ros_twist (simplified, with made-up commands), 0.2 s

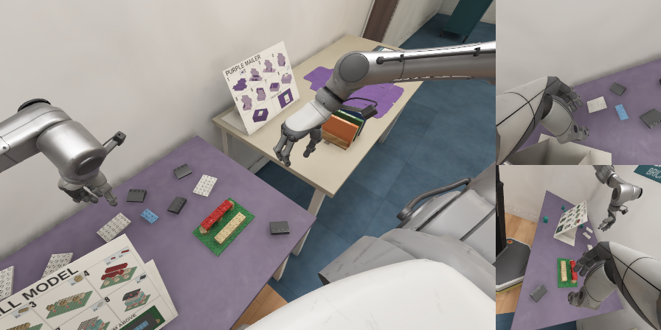R 408 -381 327, -2 0 -100, 24 97 -1, 42, tips 14 21 134, 26 80 136, 7 80 136, -11 43 71. L 600 87 267, -11 -9 -99, -79 -60 14, 42, tips 14 -22 134, 26 -80 135, 7 -80 135, -11 -44 71. Base. Camera 121 -44 778, 55 -35 -75, -54 -84 0

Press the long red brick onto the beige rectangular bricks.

right_twist: {linear: {x: 0.000, y: 0.000, z: 0.000}, angular: {x: 0.00, y: 0.00, z: 0.00}}
right_gripper: {position: 0.042}
right_thumb: {thumb_x: 0.000, thumb_y: 0.000, thumb_z: 0.000}
right_index: {index_x: 0.000, index_y: 0.000, index_z: 0.000}
right_middle: {middle_x: 0.000, middle_y: 0.000, middle_z: 0.000}
right_ring: {ring_x: 0.000, ring_y: 0.000, ring_z: 0.000}
left_twist: {linear: {x: -0.042, y: 0.217, z: -0.059}, angular: {x: 0.00, y: 0.01, z: 0.49}}
left_gripper: {position: 0.042}
left_thumb: {thumb_x: 0.000, thumb_y: 0.000, thumb_z: 0.000}
left_index: {index_x: 0.000, index_y: 0.000, index_z: 0.000}
left_middle: {middle_x: 0.000, middle_y: 0.000, middle_z: 0.000}
left_ring: {ring_x: 0.000, ring_y: 0.000, ring_z: 0.000}
cmd_vel: {linear: {x: 0.000, y: 0.000}, angular: {z: 0.00}}
